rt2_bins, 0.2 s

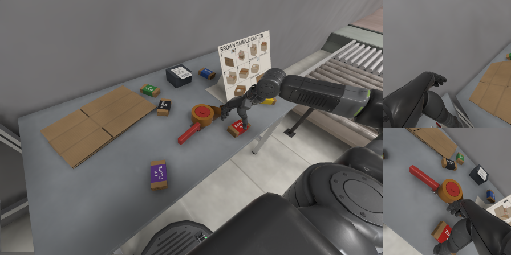R 356 -438 92, -21 -7 -98, 95 23 -22, 88, tips 15 -4 124, 21 99 126, 4 98 125, -13 98 122, -27 98 106. L 517 292 298, 49 -9 -87, -85 15 -50, 96, tips 15 12 123, 21 -106 124, 4 -106 125, -13 -107 122, -28 -104 102. Base. Head -32 46. Camera 104 -44 559, 52 -37 -77, -53 -85 5

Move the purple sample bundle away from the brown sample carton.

0 126 167 128 126 136 162 21 128 128 128 128 128 128 128 128 128 128 128 128 128 128 128 128 128 128 128 128 128 0 128 128 128 128 128 128 128 128 128 128 128 128 128 128 128 128 128 128 128 128
